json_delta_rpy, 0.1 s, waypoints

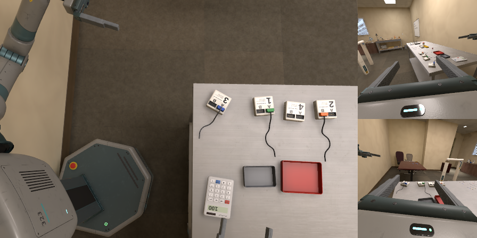R 539 -376 256, 70 71 -8, 71 -70 -6, 121. L 583 389 264, 66 -75 -9, -75 -66 7, 128. Camera 477 -115 1030, 9 13 -99, 85 -53 0

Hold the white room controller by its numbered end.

{"right": {"position": {"x": 10.8, "y": 17.1, "z": -10.0}, "rotation": {"roll": 0.2, "pitch": -0.3, "yaw": 0.1}, "grip": 0.90}, "left": {"position": {"x": 14.6, "y": -32.8, "z": -20.0}, "rotation": {"roll": 1.1, "pitch": 3.7, "yaw": 2.5}, "grip": 0.97}}
